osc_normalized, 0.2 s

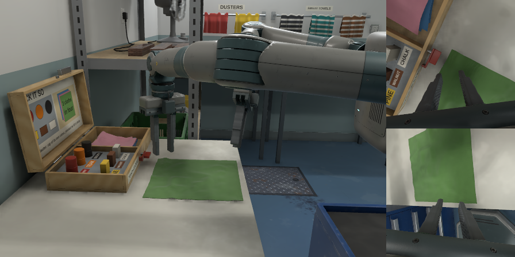R 484 -51 79, 15 49 -86, -21 -83 -51, 37. L 704 -23 58, 0 0 -100, -79 -62 0, 39. Base. Camera 547 898 426, 7 -95 -31, -100 -8 1

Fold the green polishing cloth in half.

[0.011, 0.082, -0.015, -0.127, 0.032, 0.078, 0.42, -0.004, 0.064, 0.003, 0.001, -0.001, 0.198, 0.39, 0.000, 0.000, 0.000]
